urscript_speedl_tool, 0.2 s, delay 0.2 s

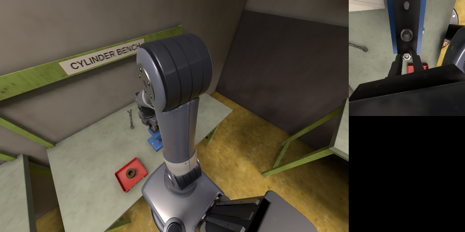R -127 568 368, 0 100 0, 85 0 -52, 26. Base. Camera 780, 0 78 62, 100 0 0

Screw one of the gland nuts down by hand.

speedl(in_tool([0.000, 0.000, -0.003, 0.00, 0.00, -0.03]), a=5)
rq_move(255)
set_base([0.000, 0.000, 0.00])
